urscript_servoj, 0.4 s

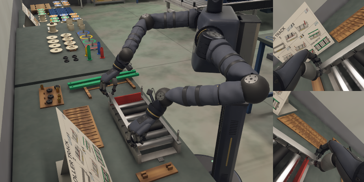R joints 86 3 -106 83 52 -54 67, 548 134 105, 0 0 -100, 87 50 0, 13, tips 14 31 124, 25 60 126, 6 60 125, -10 43 56, -22 42 50. L joints 99 115 -122 128 37 -52 64, 336 502 103, 0 0 -100, -87 -50 0, 14, tips 14 -32 124, 23 -61 126, 6 -61 125, -10 -43 56, -22 -42 50. Torso joints 772. Base. Camera 182 1371 830, 15 -86 -49, -99 -17 -2
servoj([1.4959, 0.0443, -1.8551, 1.4423, 0.9136, -0.9370, 1.1762]) # right
rq_move(219) # right
set_thumb([0.014, 0.031, 0.124]) # right
set_index([0.025, 0.060, 0.126]) # right
set_middle([0.006, 0.060, 0.125]) # right
set_ring([-0.010, 0.043, 0.056]) # right
set_little([-0.022, 0.042, 0.050]) # right
servoj([1.7195, 2.0027, -2.1337, 2.2379, 0.6476, -0.9018, 1.1127]) # left
rq_move(219) # left
set_thumb([0.014, -0.032, 0.124]) # left
set_index([0.023, -0.061, 0.126]) # left
set_middle([0.006, -0.061, 0.125]) # left
set_ring([-0.010, -0.043, 0.056]) # left
set_little([-0.022, -0.042, 0.050]) # left
set_torso([0.772])
set_base([0.000, 0.000, 0.0000])

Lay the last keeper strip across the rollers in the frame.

servoj([1.4627, 0.0355, -1.8661, 1.4115, 0.8867, -0.9158, 1.1754]) # right
rq_move(254) # right
set_thumb([0.016, 0.043, 0.121]) # right
set_index([0.022, 0.053, 0.123]) # right
set_middle([0.006, 0.056, 0.124]) # right
set_little([-0.021, 0.042, 0.051]) # right
servoj([1.7236, 1.9739, -2.1958, 2.2084, 0.5894, -0.8658, 1.1663]) # left
rq_move(254) # left
set_thumb([0.015, -0.044, 0.121]) # left
set_index([0.022, -0.054, 0.124]) # left
set_middle([0.006, -0.057, 0.123]) # left
set_ring([-0.011, -0.043, 0.055]) # left
set_little([-0.021, -0.041, 0.051]) # left
set_base([0.000, 0.000, 0.0002])
